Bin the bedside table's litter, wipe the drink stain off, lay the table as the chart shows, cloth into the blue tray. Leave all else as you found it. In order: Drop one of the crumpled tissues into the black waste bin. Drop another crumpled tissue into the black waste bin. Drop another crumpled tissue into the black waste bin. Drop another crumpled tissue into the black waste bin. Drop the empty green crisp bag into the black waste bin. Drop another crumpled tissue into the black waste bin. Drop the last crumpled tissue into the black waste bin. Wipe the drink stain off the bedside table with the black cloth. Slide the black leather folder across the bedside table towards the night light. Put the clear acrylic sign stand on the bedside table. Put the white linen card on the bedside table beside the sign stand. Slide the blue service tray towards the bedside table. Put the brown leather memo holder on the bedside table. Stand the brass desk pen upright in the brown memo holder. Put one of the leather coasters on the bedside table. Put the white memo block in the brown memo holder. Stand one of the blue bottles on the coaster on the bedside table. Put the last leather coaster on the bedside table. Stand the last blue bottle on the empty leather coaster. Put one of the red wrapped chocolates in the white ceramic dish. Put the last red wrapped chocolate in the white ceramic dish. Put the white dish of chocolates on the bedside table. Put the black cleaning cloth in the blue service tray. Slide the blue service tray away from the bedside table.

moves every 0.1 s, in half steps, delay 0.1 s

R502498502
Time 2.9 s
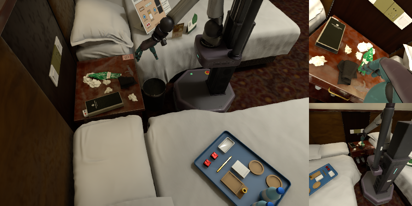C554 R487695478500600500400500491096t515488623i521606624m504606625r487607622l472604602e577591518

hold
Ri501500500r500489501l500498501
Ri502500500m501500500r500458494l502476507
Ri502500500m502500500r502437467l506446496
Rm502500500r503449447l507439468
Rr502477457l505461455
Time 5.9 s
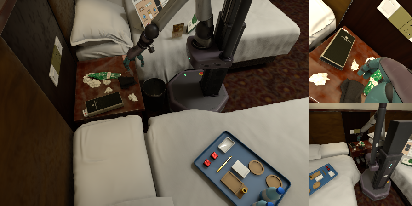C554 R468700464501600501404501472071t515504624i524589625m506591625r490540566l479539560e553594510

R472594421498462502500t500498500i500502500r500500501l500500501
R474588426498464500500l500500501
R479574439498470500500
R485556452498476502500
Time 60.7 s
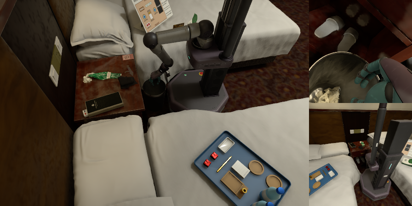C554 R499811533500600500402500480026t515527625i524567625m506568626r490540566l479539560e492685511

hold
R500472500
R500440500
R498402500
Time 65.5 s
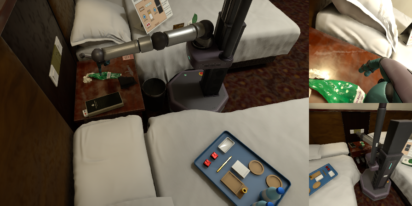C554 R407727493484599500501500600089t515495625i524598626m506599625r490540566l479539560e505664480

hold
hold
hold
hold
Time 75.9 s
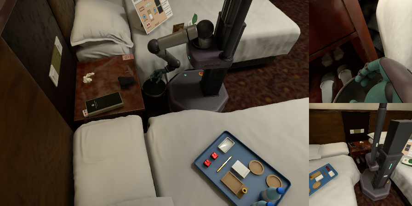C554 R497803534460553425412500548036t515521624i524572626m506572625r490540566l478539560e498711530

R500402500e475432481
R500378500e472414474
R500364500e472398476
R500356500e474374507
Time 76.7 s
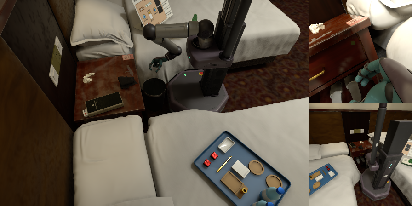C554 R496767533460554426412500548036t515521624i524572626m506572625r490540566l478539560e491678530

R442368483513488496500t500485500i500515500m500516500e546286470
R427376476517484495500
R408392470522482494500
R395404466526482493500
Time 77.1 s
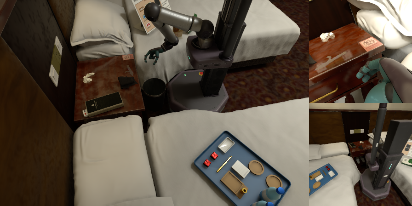C554 R488745531466560427409499542060t515510625i524585626m506585625r490540566l478539560e497644527

R383418463528480493500e594374402
R375428460530480492500e588404415
R369438459530478492500e572434430
R366446456532478492500e556456443
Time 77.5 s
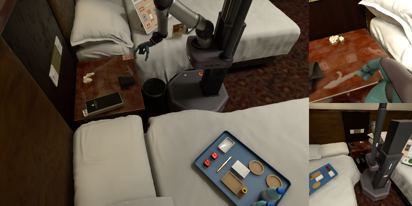C554 R470732525477571434405498531066t515506624i524587626m506588625r490540566l478539560e512622510

R364454456534478492500e535478454
R364460456534480494500e518496459
R364466456533480496500e501514462
R362474455533480496500e487530463
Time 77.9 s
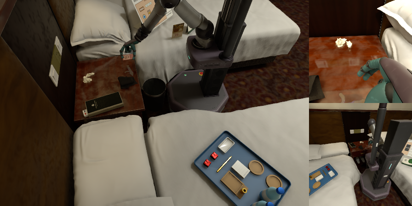C554 R448724518489583446402499518066t515506624i524587626m506588625r490540566l478539560e519616502

R362482453535480497500e475546463
R363488451535482499500e465562461
R363494451535482501500
R363500451535482501500
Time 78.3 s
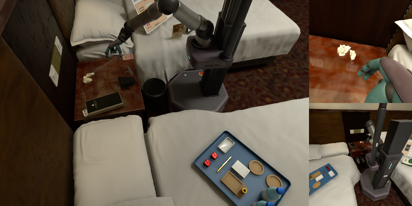C554 R425721511497593462400499506066t515506624i524587626m506588625r490540566l478539560e515623496

R362506453535482501500
R364510454535482501500
R372512457532484502500
R380514459530484502500
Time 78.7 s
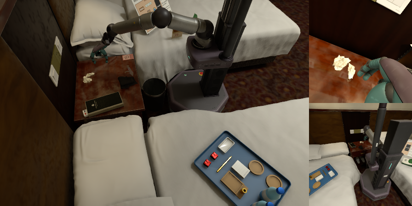C554 R402722504500598481400499495066t515506624i524587626m506588625r490540566l478539560e507639491

R399512464526486503500
R422512471520490502500
R452510483512494500500
hold
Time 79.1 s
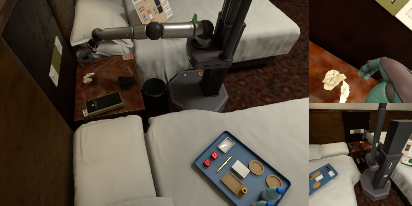C554 R383724498500600497401500487066t515506624i524587626m506588625r490540566l478539560e497660496

R494502499502498500500
hold
hold
hold
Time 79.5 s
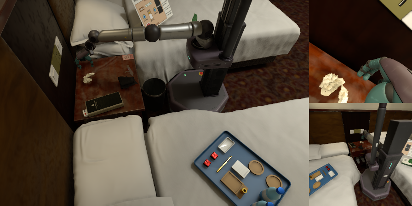C554 R380725496500600500401501485066t515506624i524587626m506588625r490540566l478539560e495665500

hold
hold
R504496503
hold
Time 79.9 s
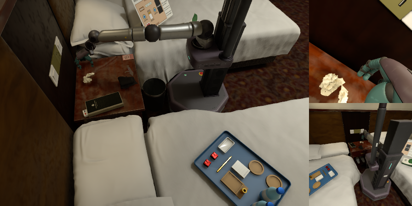C554 R380725497500600500401500485066t515506624i524587626m506588625r490540566l478539560e495665500

hold
R502498502
hold
hold
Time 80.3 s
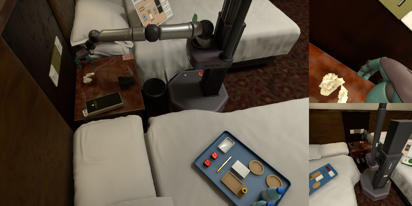C554 R381724497500600500401500485066t515506624i524587626m506588625r490540566l478539560e495665500

R505524505
R507550505t500505500i500496500m500495500
R507580505500502502500
R507592503t500505500i500496500m500495500
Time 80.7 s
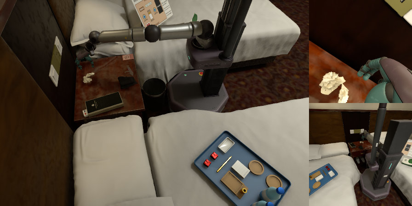C554 R381728497500600500401500485064t515507624i524586626m506587625r490540566l478539560e495666499

R505586505t499500500i500500499m500499500
R504568503t500505500i500498500m500498500r500500499
R502540502t500503500i500497500m500497500r500500501
R504520501t500506499i500496500r500500499l500500499
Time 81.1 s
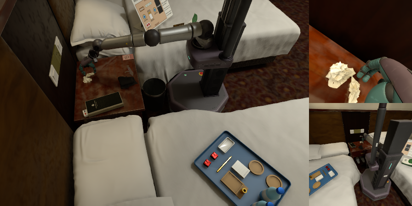C554 R381742498500600500401500486056t515511624i524583625m506582625r490540566l478539560e495672499

Rt500499500i500499500m500499500r500500501l501500500
Rt500505500i500498500m500497500r500500499
Rt501510499i500495500m500494499r500500497l501501498
Rt501518497i499491499m500491498l501500497
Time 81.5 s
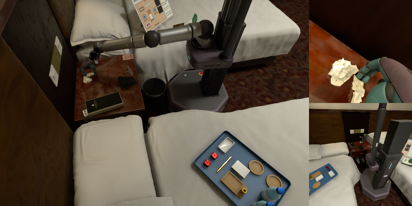C554 R381745498499600500401499486050t515515624i524580625m506580625r490540566l479539559e495674499

Rt501516497i499491499m500491498r500500497
Rt500512498i499492499m500492499r500500497l500500498
Rt500508498i500493499m500494499l500500498
Rt500506499i500494499m500494499r500500497l500500498
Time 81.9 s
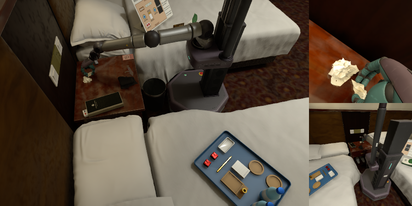C554 R381745498499600500401500486023t516532622i523571624m506570623r490540562l479539557e495674499

Rt500505499i500494499m500495499r500500497l500501498
Rt500504500i500496500m500496500l500501498
Rt500504499i500496500m500496500r500501498l500501498
Rt500504499i500496500m500496500r500501498l500501498
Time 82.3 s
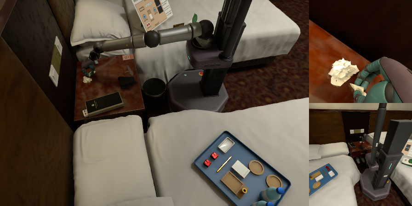C554 R381745498499600500401500486007t516540620i523562623m506562622r490540559l479540553e495674499

Rt500504499
Ri500497500m500497500r500501499l500501499
R502492502t500503500i500497500m500497500l500501499
R506468503t500503500m500497500r499501499
